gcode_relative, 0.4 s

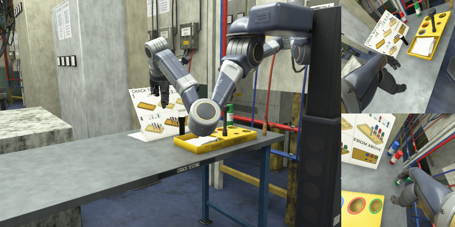R 496 -159 197, 0 0 -100, 94 -35 0, 48, tips 15 18 124, 23 81 125, 6 81 125, -10 40 65, -21 39 59. L 334 382 248, -1 0 -100, -80 60 1, 56, tips 15 -12 125, 24 -82 125, 6 -82 125, -10 -40 66, -22 -39 59. Base. Camera -556 981 420, 80 -57 -20, -58 -81 -2

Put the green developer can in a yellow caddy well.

T1 G91 G1 X57.1 Y-73.3 Z-12.4 A0.3 B0.1 C2.2 S56.0
T2 G91 G1 X-0.7 Y15.8 Z17.3 A0.2 B-0.4 C5.7 S55.8
